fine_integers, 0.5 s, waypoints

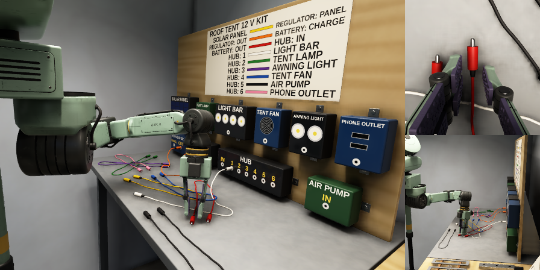R 543 -8 30, -8 -10 -99, -76 65 0, 24. Base. Camera 176 -541 350, 58 80 -16, 81 -58 5
54348,-792,2983,12595,-27491,820,2372,0,0,0

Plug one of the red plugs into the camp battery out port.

54372,-830,1978,12624,-27564,797,0,24,-2,-4
